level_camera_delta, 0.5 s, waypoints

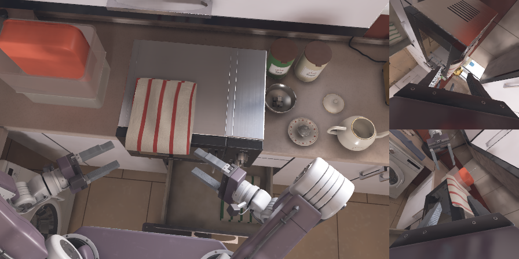R 7 922 212, -79 22 58, 9 -88 46, 75. L -248 923 234, 83 25 51, -1 -89 46, 75. Camera 2122, 0 95 32, 100 0 0

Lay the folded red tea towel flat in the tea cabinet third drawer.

R491526505517499493500 L509528502517505504500
